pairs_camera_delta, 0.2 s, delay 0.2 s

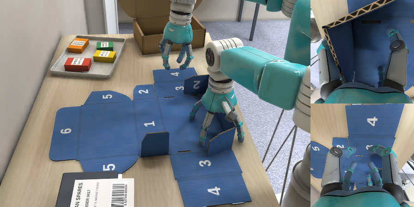R 55 -122 952, -10 81 58, 79 42 -45, 43, tips 0 -28 123, 28 0 123, 0 29 123, -28 0 124. L 158 61 837, 2 79 61, -61 49 -62, 126, tips 0 71 123, 71 0 123, 0 -72 123, -72 0 123. Base. Camera 573, 0 -79 -61

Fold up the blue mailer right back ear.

R: position x=-74 y=+22 z=+31 rotation rx=-9.3 ry=-5.5 rz=+6.3 grip=-19 thumb thumb_x=+0 thumb_y=+10 thumb_z=-3 index index_x=-15 index_y=+0 index_z=-6 middle middle_x=+0 middle_y=-15 middle_z=-5 ring ring_x=+16 ring_y=+0 ring_z=-6 | L: position x=+1 y=+13 z=+10 rotation rx=+1.9 ry=+2.9 rz=-2.4 grip=-13 thumb thumb_x=+0 thumb_y=-18 thumb_z=+4 index index_x=+0 index_y=+0 index_z=+0 middle middle_x=+0 middle_y=+1 middle_z=+1 ring ring_x=+8 ring_y=+0 ring_z=+3 | base forward=+0 left=+0 turn_left=+0.0
